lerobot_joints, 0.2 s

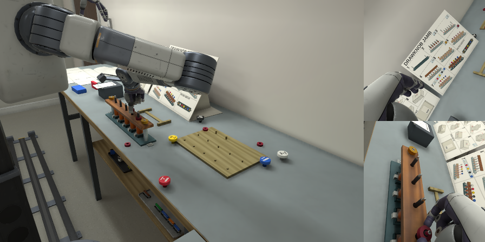R joints 66 43 -97 129 33 -57 51, 392 -37 94, 0 0 -100, 67 74 0, 9, tips 18 30 107, 18 62 108, 6 45 62, -10 42 56, -22 42 51. L joints 95 74 -64 96 105 -85 -14, 511 377 432, 0 0 -100, -77 64 0, 96, tips 15 12 123, 21 -106 124, 4 -106 125, -13 -107 122, -28 -104 102. Torso joints 805. Base. Camera -201 -862 509, 67 61 -42, 68 -74 -1
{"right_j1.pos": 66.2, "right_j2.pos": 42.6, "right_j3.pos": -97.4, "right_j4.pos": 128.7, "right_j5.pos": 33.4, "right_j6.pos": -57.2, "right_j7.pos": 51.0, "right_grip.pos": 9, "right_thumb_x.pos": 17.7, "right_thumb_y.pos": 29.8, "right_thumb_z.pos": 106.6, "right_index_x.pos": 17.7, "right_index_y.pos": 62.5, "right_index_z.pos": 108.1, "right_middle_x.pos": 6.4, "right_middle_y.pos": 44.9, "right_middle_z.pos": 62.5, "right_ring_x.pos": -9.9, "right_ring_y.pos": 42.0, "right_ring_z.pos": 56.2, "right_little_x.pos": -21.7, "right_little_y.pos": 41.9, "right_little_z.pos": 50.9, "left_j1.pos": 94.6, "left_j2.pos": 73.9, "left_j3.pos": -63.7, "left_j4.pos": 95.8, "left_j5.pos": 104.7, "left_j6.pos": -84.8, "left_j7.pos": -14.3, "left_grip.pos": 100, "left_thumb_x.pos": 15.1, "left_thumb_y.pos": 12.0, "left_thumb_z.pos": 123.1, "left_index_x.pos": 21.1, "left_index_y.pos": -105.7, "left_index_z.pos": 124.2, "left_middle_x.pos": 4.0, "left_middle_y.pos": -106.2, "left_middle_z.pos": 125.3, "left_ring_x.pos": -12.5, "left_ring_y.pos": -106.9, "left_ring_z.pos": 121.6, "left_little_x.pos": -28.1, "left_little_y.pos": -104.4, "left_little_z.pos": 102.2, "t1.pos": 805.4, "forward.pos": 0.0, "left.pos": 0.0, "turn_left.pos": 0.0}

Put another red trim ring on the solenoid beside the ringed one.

{"right_j1.pos": 64.4, "right_j2.pos": 42.4, "right_j3.pos": -98.0, "right_j4.pos": 127.3, "right_j5.pos": 31.3, "right_j6.pos": -56.0, "right_j7.pos": 50.9, "right_grip.pos": 0, "right_thumb_x.pos": 17.7, "right_thumb_y.pos": 34.8, "right_thumb_z.pos": 104.0, "right_index_x.pos": 19.0, "right_index_y.pos": 55.1, "right_index_z.pos": 104.6, "right_middle_x.pos": 6.4, "right_middle_y.pos": 45.0, "right_middle_z.pos": 62.4, "right_ring_x.pos": -10.4, "right_ring_y.pos": 41.5, "right_ring_z.pos": 56.9, "right_little_x.pos": -21.2, "right_little_y.pos": 41.5, "right_little_z.pos": 51.1, "left_j1.pos": 94.6, "left_j2.pos": 73.9, "left_j3.pos": -63.7, "left_j4.pos": 95.8, "left_j5.pos": 104.7, "left_j6.pos": -84.8, "left_j7.pos": -14.3, "left_grip.pos": 100, "left_thumb_x.pos": 15.1, "left_thumb_y.pos": 12.0, "left_thumb_z.pos": 123.1, "left_index_x.pos": 21.1, "left_index_y.pos": -105.7, "left_index_z.pos": 124.2, "left_middle_x.pos": 4.0, "left_middle_y.pos": -106.2, "left_middle_z.pos": 125.3, "left_ring_x.pos": -12.5, "left_ring_y.pos": -106.9, "left_ring_z.pos": 121.6, "left_little_x.pos": -28.1, "left_little_y.pos": -104.4, "left_little_z.pos": 102.2, "t1.pos": 805.4, "forward.pos": 0.0, "left.pos": 0.0, "turn_left.pos": 0.0}
